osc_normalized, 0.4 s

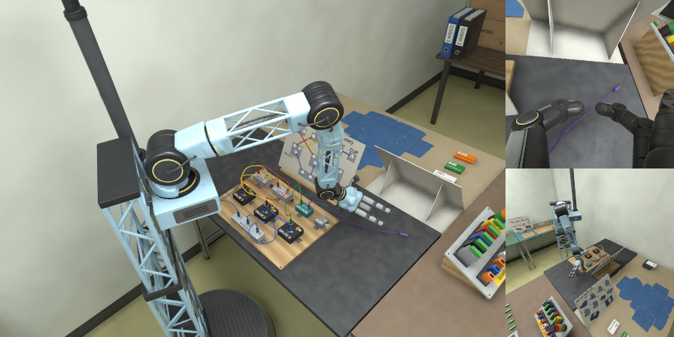R 814 -10 124, 71 -7 -70, 18 -94 28, 17, tips 0 -21 158, 30 123 158, 0 19 160, -30 125 157. Camera 100 -960 1393, 17 74 -66, 94 -32 -11

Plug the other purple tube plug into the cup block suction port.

[0.364, -0.368, -0.222, 0.101, -0.164, -0.726, 0.78, 0.000, 0.000, 0.000, 0.000, 0.000, 0.000, 0.000, 0.000, 0.000, 0.000, 0.000, 0.000]
